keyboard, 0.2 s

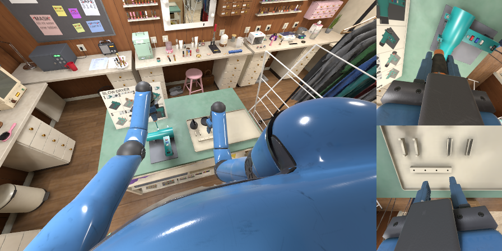R 163 738 458, 0 100 0, 91 0 42, 42. L -220 640 496, 0 100 0, 43 0 -90, 30. Base. Camera 860, 0 83 56, 100 0 0

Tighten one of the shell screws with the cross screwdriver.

L> d1 s2 e24 x30
